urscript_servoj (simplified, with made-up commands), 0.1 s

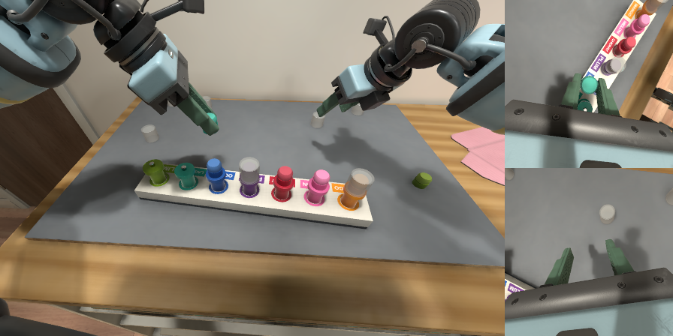R joints 125 30 -77 85 -100 71 23, 666 -92 124, 45 35 -82, 55 -83 -5, 54. L joints 121 46 -61 112 -80 87 1, 499 136 174, 20 -46 -86, -92 -39 -1, 25. Torso joints 328. Base. Head 10 46. Camera 219 14 369, 68 12 -72, 17 -98 0
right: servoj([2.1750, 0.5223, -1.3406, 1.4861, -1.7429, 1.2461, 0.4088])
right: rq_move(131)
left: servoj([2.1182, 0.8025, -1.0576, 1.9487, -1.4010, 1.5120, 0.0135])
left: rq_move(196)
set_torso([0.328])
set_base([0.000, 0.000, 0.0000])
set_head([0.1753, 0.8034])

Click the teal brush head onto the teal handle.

right: servoj([2.1782, 0.3856, -1.3738, 1.2521, -1.7934, 1.2452, 0.4247])
left: servoj([2.0780, 0.9513, -1.0130, 2.0587, -1.3541, 1.5120, 0.0166])
left: rq_move(255)
set_base([0.000, 0.000, 0.0001])
set_head([0.1748, 0.8009])
